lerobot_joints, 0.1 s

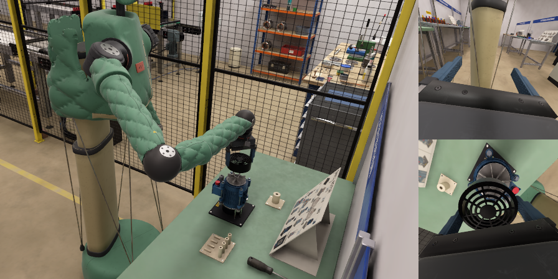R joints 62 48 -78 116 -111 90 -53, 658 -175 257, 1 0 -100, -88 -48 0, 108. L joints -53 50 -14 98 122 -89 29, -27 354 -4, -38 -92 4, -92 37 -11, 110. Torso joints 912. Base. Camera 656 -1449 1036, -10 88 -47, 99 15 7
{"right_j1.pos": 61.6, "right_j2.pos": 47.7, "right_j3.pos": -77.7, "right_j4.pos": 115.8, "right_j5.pos": -111.4, "right_j6.pos": 89.6, "right_j7.pos": -52.8, "right_grip.pos": 98, "left_j1.pos": -52.6, "left_j2.pos": 49.9, "left_j3.pos": -14.0, "left_j4.pos": 98.4, "left_j5.pos": 121.9, "left_j6.pos": -88.6, "left_j7.pos": 28.8, "left_grip.pos": 100, "t1.pos": 911.5, "forward.pos": 0.0, "left.pos": 0.0, "turn_left.pos": 0.0}

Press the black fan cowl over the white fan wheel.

{"right_j1.pos": 60.7, "right_j2.pos": 50.8, "right_j3.pos": -77.6, "right_j4.pos": 115.9, "right_j5.pos": -111.4, "right_j6.pos": 88.3, "right_j7.pos": -55.1, "right_grip.pos": 89, "left_j1.pos": -52.6, "left_j2.pos": 49.9, "left_j3.pos": -14.0, "left_j4.pos": 98.3, "left_j5.pos": 121.9, "left_j6.pos": -88.7, "left_j7.pos": 28.8, "left_grip.pos": 100, "t1.pos": 911.4, "forward.pos": 0.0, "left.pos": 0.0, "turn_left.pos": 0.0}
